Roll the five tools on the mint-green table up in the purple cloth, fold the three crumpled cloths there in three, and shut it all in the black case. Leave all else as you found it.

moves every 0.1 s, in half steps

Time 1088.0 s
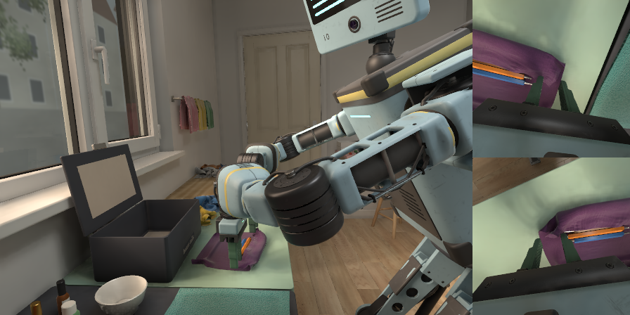C507 R509590472500600500478500403037e549532538 L495594425499600500477500403032e525532354

R500512500 L500506500
R500506500
L500502500
hold
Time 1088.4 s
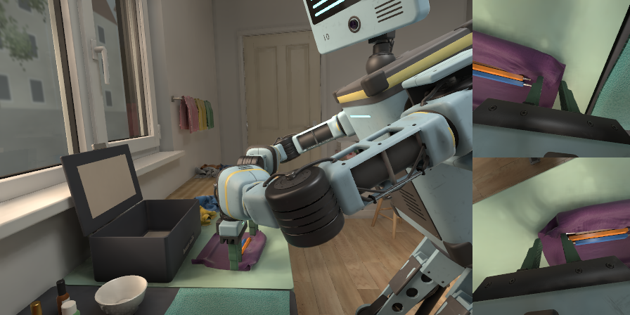C507 R509591472500600500478500403037e549533538 L495595425500600500477500403032e525532354

hold
hold
R500500498500500500491 L500500502500500500492
R498498496500500500482 L500500504500500500484
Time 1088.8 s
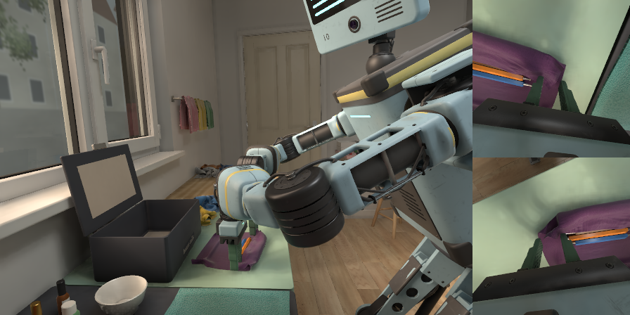C507 R509591472500600500478500403029e549533538 L495595425500600500477500403025e525533354

L500500504
R498500496500500500490 L500500504498500500492
R500500496 L500500504
R500500496500500500495 L502500504500500498495
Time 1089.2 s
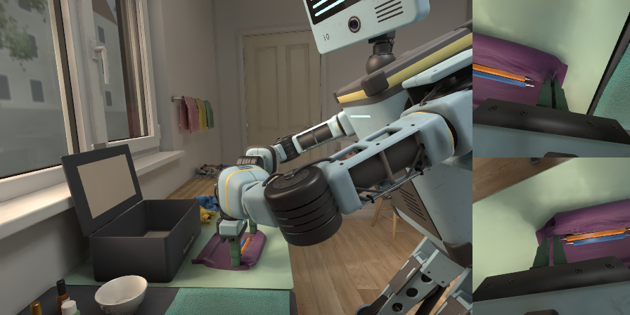C507 R509591471500600500477500403009e548533537 L495595426500600500477500403005e525533355

R500500496 L502500502
R498500496 L500500502
L500498502
hold
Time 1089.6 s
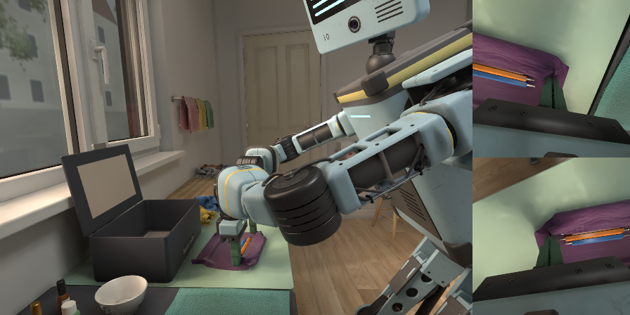C507 R509591470500600500477500403001e548533537 L495595426500600500477500403002e525533355

hold
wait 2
R502496500 L502498500
R504494500 L504492500
R504490498 L504486498
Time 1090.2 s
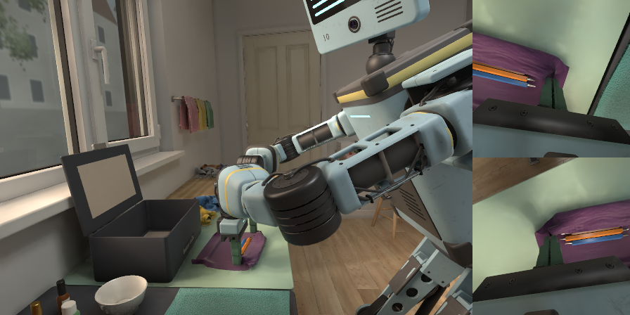C507 R509591470500600500477500403001e548533537 L495594427500600500477500403002e524532355

R504488498 L506482498
R506486498 L510482498
R506486500500500502500 L510482498500500502500
R506486500 L510480498e496486492
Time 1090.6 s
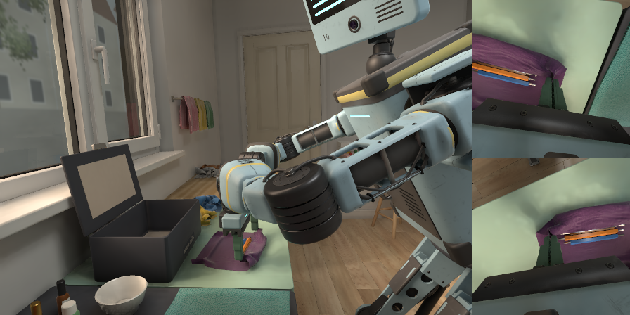C507 R510588470500600500478500403001e548532537 L497590426500600500477500403002e524531354

R508486498 L512480498
R508486498 L512482498
R508488498 L512484498
R508488498e496488502 L514482497
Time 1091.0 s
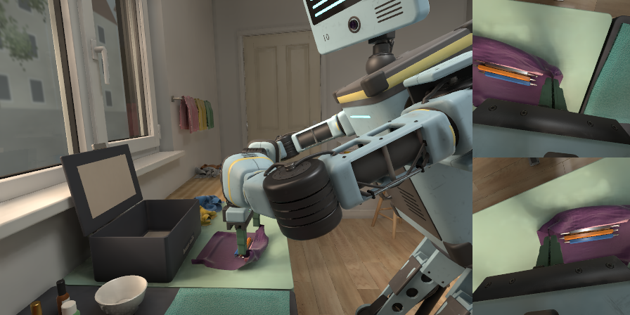C507 R512585470499600500478500403001e548532538 L499586426499600500477500403002e524529352

R508488498 L514482495
R506488498 L512484496
R506490498 L510488498
L508490500
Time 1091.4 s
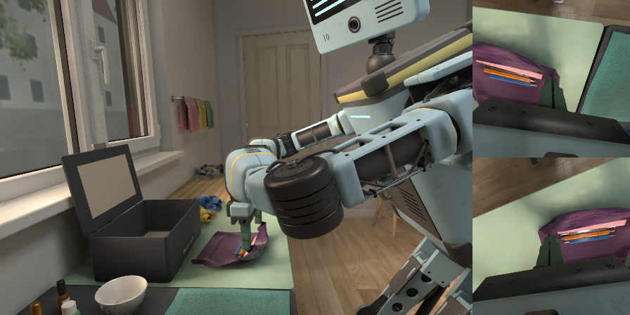C507 R513582469499600500478500403001e547530539 L502583425499600500477500403002e524528350

R502496500 L506494500
hold
hold
L500500498
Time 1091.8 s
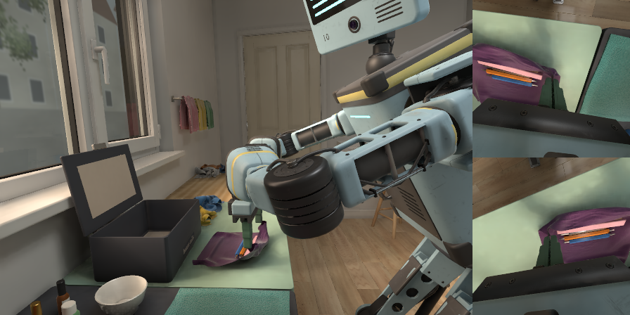C507 R514582469499600500478500403001e547530539 L503582425499600500478500403002e524528350

hold
hold
R500498500 L500496500
R500494500 L500494500
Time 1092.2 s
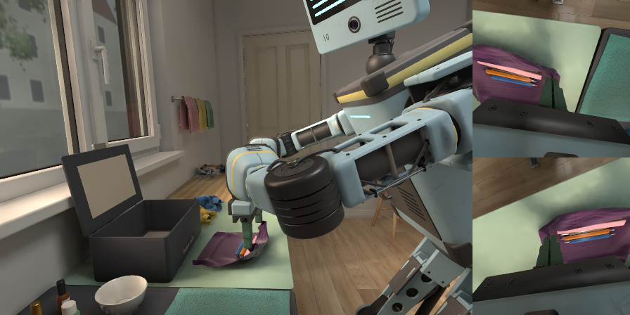C507 R514582469499600500478500403001e547529539 L503582425499600500477500403002e524527350

R500490502 L500490498
R502486504500500498500 L500488496
R502484504 L500486496500498498500
R500484504 L500486498
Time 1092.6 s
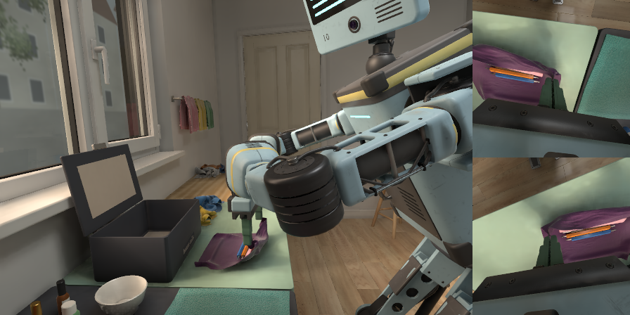C507 R514579470500600500478500403001e547528539 L503579424499600500478500403002e524526349

R498486504 L500488498
R500488504 L500490498
R500492502 L500492498
R500494502 L500494500
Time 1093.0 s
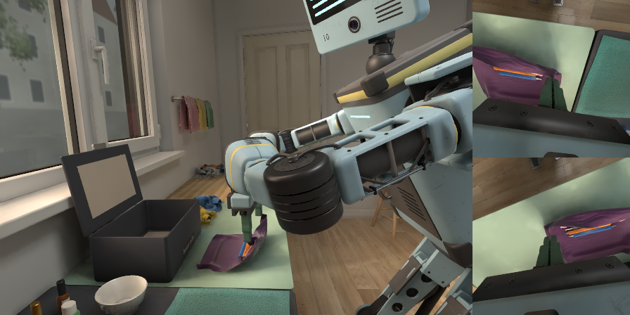C507 R514576470500600500478500403001e547527540 L503577424500600500478500402002e524526349

L500496500
hold
hold
hold
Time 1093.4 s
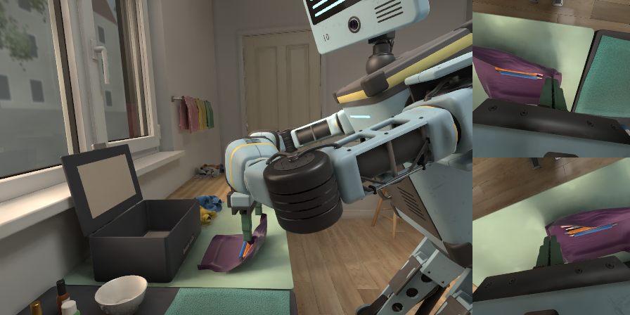C507 R514576470500600500478500403001e547527540 L503576424500600500478500402002e524525349

hold
hold
hold
hold
